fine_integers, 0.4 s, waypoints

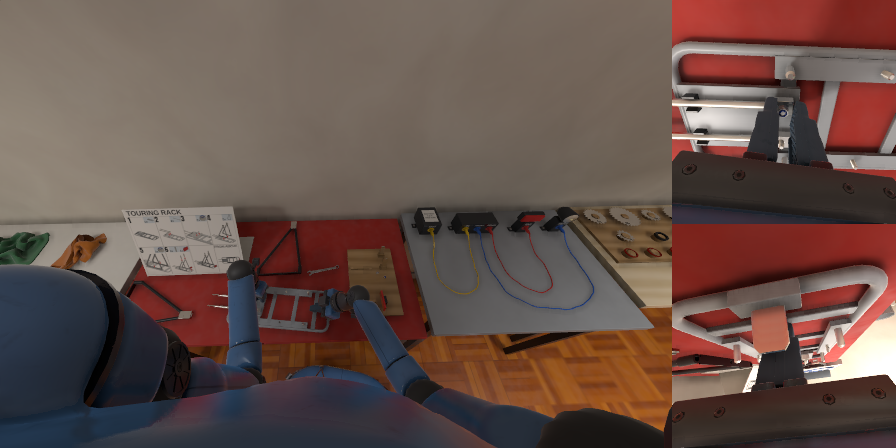R 365 141 24, -6 70 -71, -100 -8 0, 0. L 368 359 37, 1 0 -100, -6 -100 0, 16. Base. Camera 102 11 902, 61 10 -78, 17 -99 0
36498,14099,2429,-18446,17027,7581,0,36825,35915,3679,-31398,974,-97,1588,0,0,0

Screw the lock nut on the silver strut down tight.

36499,14116,1714,-18507,17103,7494,9,37135,35968,3562,-31395,1050,-82,1588,9,-19,-2
